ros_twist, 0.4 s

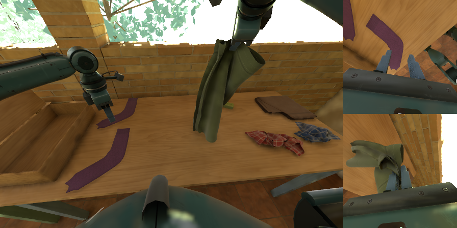R 523 -250 509, 65 -26 -71, 67 -24 70, 8. L 469 206 280, 0 0 -100, -86 -50 0, 41. Base. Head -5 42. Camera 113 -8 589, 74 -7 -67, -9 -100 0

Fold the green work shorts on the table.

right_twist: {linear: {x: 0.036, y: 0.192, z: -0.010}, angular: {x: 0.00, y: 0.00, z: 0.38}}
right_gripper: {position: 0.004}
left_twist: {linear: {x: -0.024, y: 0.050, z: -0.026}, angular: {x: 0.00, y: 0.00, z: -0.27}}
left_gripper: {position: 0.047}
cmd_vel: {linear: {x: 0.000, y: 0.000}, angular: {z: 0.000}}
head: {pan: 0.00, tilt: 0.00}
